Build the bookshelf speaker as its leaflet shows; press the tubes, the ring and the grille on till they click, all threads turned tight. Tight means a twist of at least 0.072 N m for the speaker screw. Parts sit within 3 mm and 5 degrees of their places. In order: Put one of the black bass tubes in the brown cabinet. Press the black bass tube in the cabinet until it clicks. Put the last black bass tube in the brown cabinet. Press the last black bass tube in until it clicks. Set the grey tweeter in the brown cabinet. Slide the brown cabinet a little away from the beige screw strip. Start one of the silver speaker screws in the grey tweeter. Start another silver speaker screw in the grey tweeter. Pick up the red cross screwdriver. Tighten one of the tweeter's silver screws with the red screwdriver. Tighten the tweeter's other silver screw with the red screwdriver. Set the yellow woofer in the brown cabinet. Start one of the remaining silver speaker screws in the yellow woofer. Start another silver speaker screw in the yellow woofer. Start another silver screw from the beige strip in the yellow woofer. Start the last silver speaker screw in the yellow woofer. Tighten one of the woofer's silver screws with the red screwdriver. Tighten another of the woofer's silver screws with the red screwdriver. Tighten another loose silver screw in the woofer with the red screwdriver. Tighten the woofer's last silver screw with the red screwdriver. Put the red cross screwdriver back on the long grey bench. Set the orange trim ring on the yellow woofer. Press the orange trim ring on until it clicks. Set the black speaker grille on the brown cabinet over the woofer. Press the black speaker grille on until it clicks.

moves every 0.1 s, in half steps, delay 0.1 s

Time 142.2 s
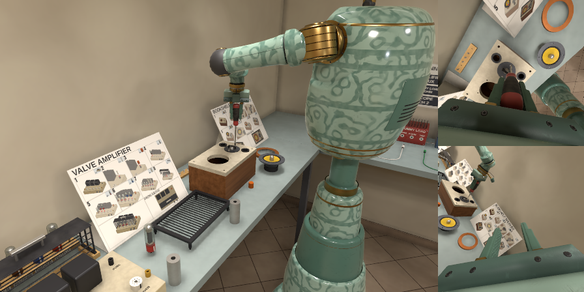C523 R628566661401517500486419557042e716567598 L517613590500600500599500488029e502540522

L500496497502418499500
L502498499502396499500
L502498503500386500500e501480512
L504498502500382500500
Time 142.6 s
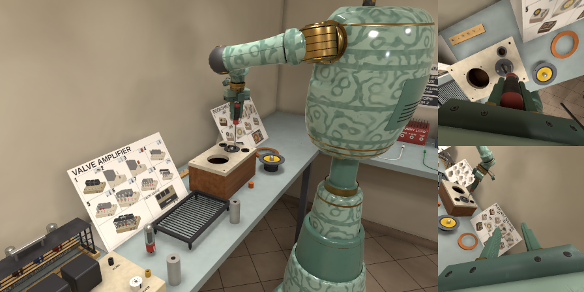C523 R628566661401517500486419557042e716567598 L518612590499600500588500548029e501538522

L500498500502382499500
L502500499502384499500
L500498497502382499500
L499498498502382499500e499480506
